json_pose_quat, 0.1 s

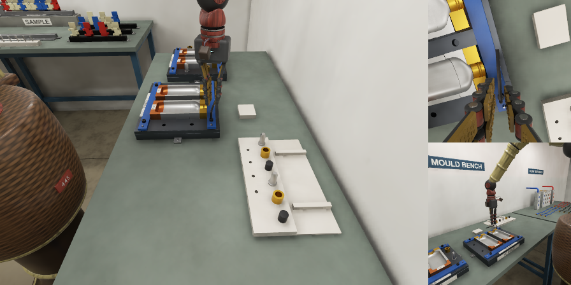R 567 289 113, -1 -2 -100, 99 -11 0, 14. Camera 629 -334 481, -7 74 -67, 100 9 -1
{"arm": {"position": [0.567, 0.289, 0.113], "rotation": [0.004, 0.746, 0.665, -0.008], "gripper": 0.014}}

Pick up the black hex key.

{"arm": {"position": [0.568, 0.295, 0.111], "rotation": [0.022, 0.741, 0.671, -0.029]}}
